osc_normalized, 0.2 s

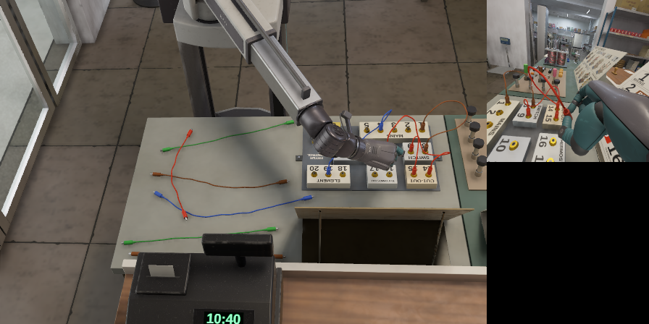R 565 574 137, -46 28 -84, 25 95 18, 0, tips 18 37 104, 19 59 103, 7 33 70, -8 29 65, -17 31 56. Base. Camera 1724 432 1484, -63 -15 -76, -13 99 -9

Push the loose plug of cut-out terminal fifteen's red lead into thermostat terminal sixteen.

[-0.060, 0.033, -0.084, -0.076, 0.221, -0.050, 1.00, 0.000, -0.008, 0.004, 0.000, 0.000, 0.000, 0.000, 0.000, 0.000, 0.000, 0.000, 0.000, 0.000, 0.000, 0.000, 0.000, 0.000, 0.000]
